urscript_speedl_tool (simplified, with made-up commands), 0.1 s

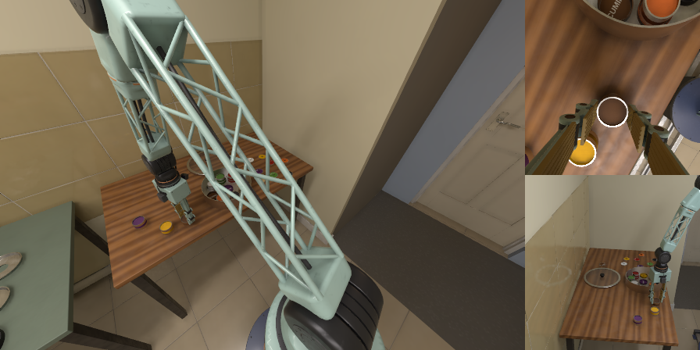R -376 717 518, 0 100 0, 84 0 -54, 55. Base. Camera 769, 0 65 76, 100 0 0

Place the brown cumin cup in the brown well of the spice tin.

speedl(in_tool([0.007, 0.002, -0.084, 0.00, 0.00, 0.00]), a=5)
rq_move(200)
set_base([0.000, 0.000, 0.00])
